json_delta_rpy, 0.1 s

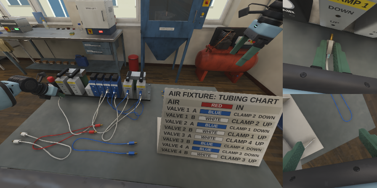R 621 -363 1190, 6 17 -98, 95 -31 0, 110. L 583 564 913, 51 0 -86, 0 -100 0, 15. Base. Head 5 44. Camera 166 7 1374, 72 6 -69, 9 -100 0

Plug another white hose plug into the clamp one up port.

{"left": {"grip": 0.00}}
